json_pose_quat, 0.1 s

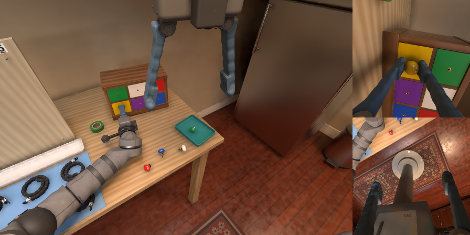R 327 -94 1255, 0 0 -100, 5 -100 0, 124. L 759 98 870, 98 14 -12, 13 -1 99, 24. Camera 100 -18 1430, 70 -16 -70, -22 -98 0
{"right": {"position": [0.327, -0.094, 1.255], "rotation": [0.000, -1.000, -0.024, 0.000], "gripper": 0.124}, "left": {"position": [0.759, 0.098, 0.870], "rotation": [0.429, 0.499, 0.560, 0.504], "gripper": 0.024}}

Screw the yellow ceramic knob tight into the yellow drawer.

{"left": {"rotation": [0.422, 0.510, 0.548, 0.512], "gripper": 0.017}}
